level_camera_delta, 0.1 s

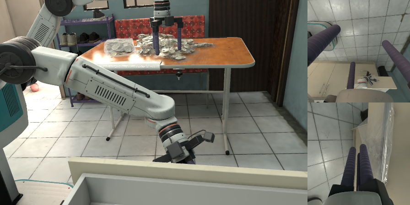R 89 480 491, 38 62 -68, 61 -73 -32, 14. L 28 252 1093, 0 100 0, 100 0 8, 116. Camera 1219, -3 42 91, 100 6 0

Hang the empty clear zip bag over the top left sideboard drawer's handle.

R504501523500500500500 L500500500
